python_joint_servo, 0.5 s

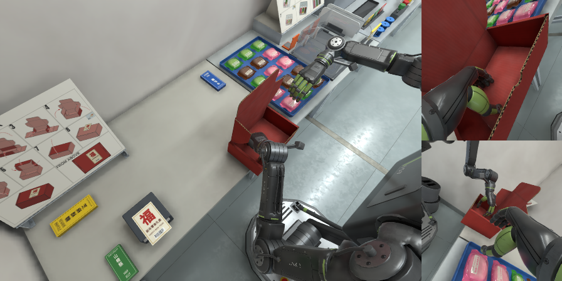R joints 55 54 -63 69 135 -80 -95, 465 -251 899, -4 43 -90, -9 90 43, 62, tips 15 8 124, 21 85 125, 4 86 125, -12 86 121, -28 88 109. L joints 17 13 -40 109 12 -77 18, 429 18 797, 0 -1 -100, -88 47 0, 57, tips 15 -10 125, 21 -83 125, 4 -82 125, -13 -83 122, -27 -85 109. Torso joints 435. Base. Camera 249 422 1597, 37 -31 -87, -64 -77 0
right.servo_j([0.957, 0.939, -1.096, 1.203, 2.362, -1.403, -1.665])
right.gripper.move(0.062)
right.move_thumb(0.015, 0.008, 0.124)
right.move_index(0.021, 0.085, 0.125)
right.move_middle(0.004, 0.086, 0.125)
right.move_ring(-0.012, 0.086, 0.121)
right.move_little(-0.028, 0.088, 0.109)
left.servo_j([0.298, 0.230, -0.705, 1.899, 0.205, -1.339, 0.310])
left.gripper.move(0.057)
left.move_thumb(0.015, -0.010, 0.125)
left.move_index(0.021, -0.083, 0.125)
left.move_middle(0.004, -0.082, 0.125)
left.move_ring(-0.013, -0.083, 0.122)
left.move_little(-0.027, -0.085, 0.109)
torso.move(0.435)
base.move(0.000, 0.000, 0.000)

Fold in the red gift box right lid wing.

right.servo_j([0.961, 0.933, -1.096, 1.195, 2.361, -1.407, -1.664])
right.gripper.move(0.063)
right.move_index(0.021, 0.084, 0.125)
right.move_little(-0.028, 0.087, 0.109)
left.servo_j([0.291, 0.230, -0.709, 1.873, 0.202, -1.317, 0.308])
left.gripper.move(0.059)
left.move_thumb(0.015, -0.011, 0.124)
left.move_index(0.020, -0.082, 0.125)
left.move_middle(0.004, -0.086, 0.126)
left.move_ring(-0.013, -0.084, 0.122)
left.move_little(-0.028, -0.085, 0.109)
